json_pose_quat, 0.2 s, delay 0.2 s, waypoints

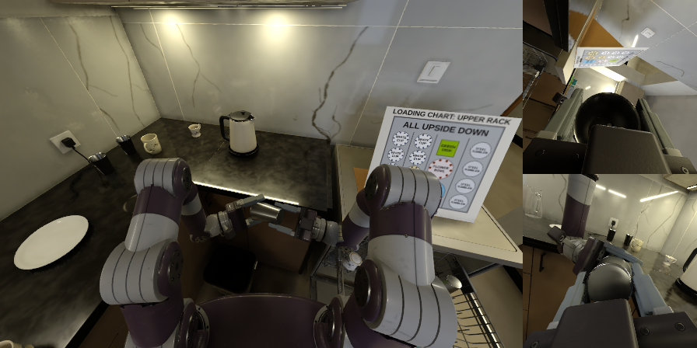R 348 -45 980, 32 95 6, 82 -31 48, 57. L 397 -5 957, 35 -93 9, 27 19 95, 71. Base. Head 0 43. Camera 25 0 1467, 73 0 -68, 0 -100 0
{"right": {"position": [0.348, -0.045, 0.980], "rotation": [0.266, -0.441, -0.523, -0.679], "gripper": 0.057}, "left": {"position": [0.397, -0.005, 0.957], "rotation": [0.737, 0.637, 0.226, 0.015], "gripper": 0.071}, "base": [0.000, 0.000, 0.000], "head": [0.001, 0.751]}

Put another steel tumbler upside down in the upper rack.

{"right": {"position": [0.348, -0.055, 0.980], "rotation": [0.270, -0.440, -0.523, -0.678], "gripper": 0.048}, "left": {"position": [0.393, 0.003, 0.957], "rotation": [0.736, 0.639, 0.225, 0.020], "gripper": 0.094}, "head": [0.013, 0.747]}
